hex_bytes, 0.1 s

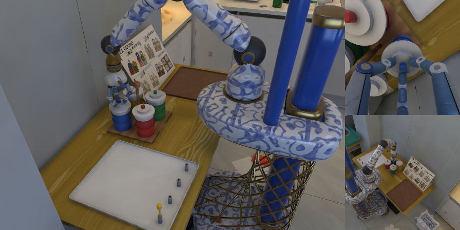R -241 672 1008, 0 100 1, -100 0 5, 28, tips 0 -23 146, 19 11 146, -19 11 147. Base. Camera 1558, -1 60 80, 100 1 0

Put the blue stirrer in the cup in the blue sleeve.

84D7DB7AC800800800EED8008447EC7A97D57D984E7CF7D9800800800
